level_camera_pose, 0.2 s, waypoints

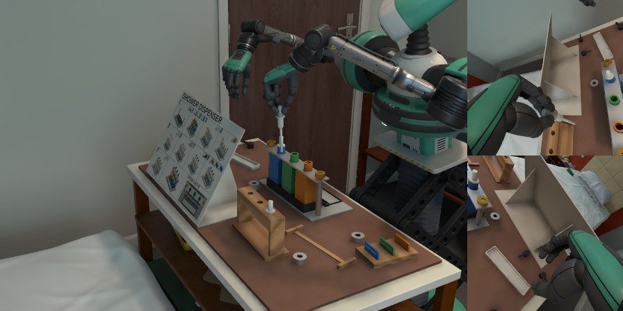R 15 572 1826, 0 100 0, -54 0 -84, 37, tips 15 21 124, 24 73 125, 6 73 125, -10 40 67, -21 39 60. L 116 483 1405, 0 100 0, 83 0 -55, 2, tips 15 -38 124, 24 -56 126, 6 -56 125, -10 -42 56, -22 -42 51. Base. Camera 1627, 0 40 92, 100 1 0
R504643707500600500446500416037t500500500i500500500m500500500r500500500l500500500 L529621601500600500583500445002t500500500i500500500m500500500r500500500l500500500 B500500500

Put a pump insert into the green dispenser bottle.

Ri500500499m500499500r499500500l499500500 L534622613501600500584499445000t501490496i498506498m500506497
